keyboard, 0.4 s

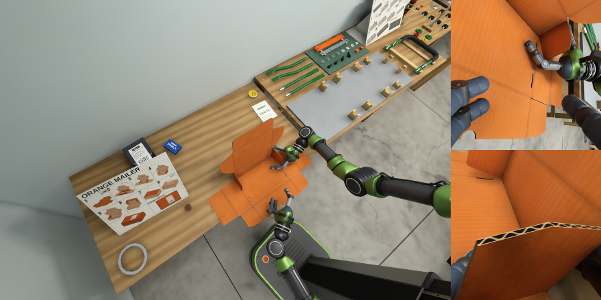R 296 1038 412, -92 33 -20, -30 -30 90, 70, tips 0 -43 146, 12 44 146, -12 43 146. L 308 972 198, 11 51 85, 49 -77 40, 69, tips 0 44 145, 12 -43 147, -12 -43 147. Base. Camera 1885, 4 91 41, 100 -5 0

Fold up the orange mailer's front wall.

R> z16 thumb 0 -1 0 index 0 -1 0 L> d43 f38 s26 i3 q7 l16 x1
